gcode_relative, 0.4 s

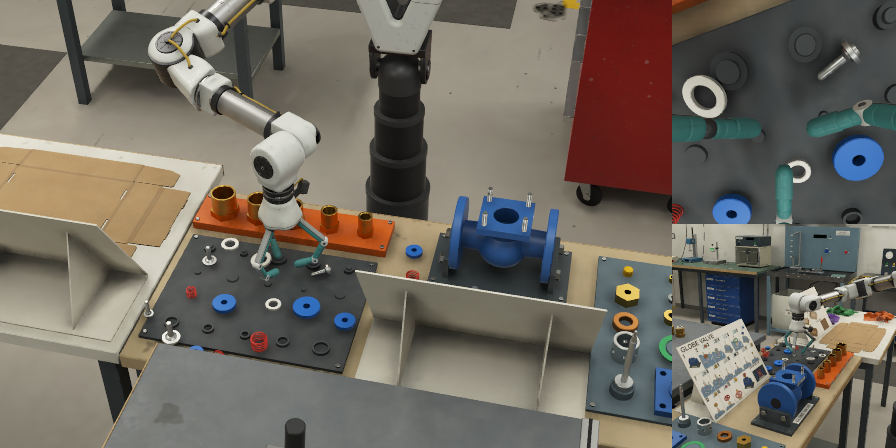R 569 -127 29, 0 0 -100, 75 66 0, 42, tips 0 -27 168, 24 13 168, -24 14 167. Base. Camera 2012 364 1445, -74 -19 -65, -24 97 -2

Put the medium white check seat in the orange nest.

G91 G1 X41.8 Y-10.4 Z-7.5 A-0.1 B0.5 C6.2 S41.7
